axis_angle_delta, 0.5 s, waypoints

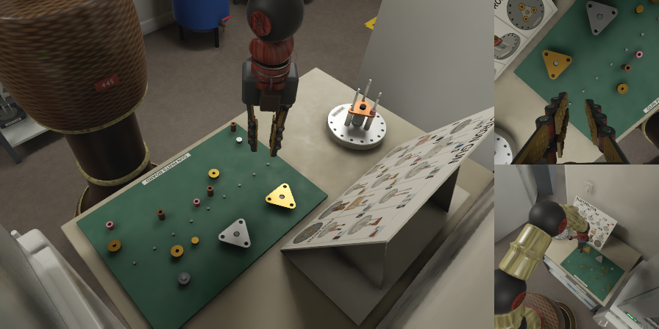R 607 134 128, 0 1 -100, -68 -74 0, 26. Base. Camera 935 -236 666, -45 44 -78, 68 73 2

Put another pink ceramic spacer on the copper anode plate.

position: -3.8 -15.3 -5.3; rotation: -0.02 0.00 -1.00 12.1
base: 0.0 0.0 0.0
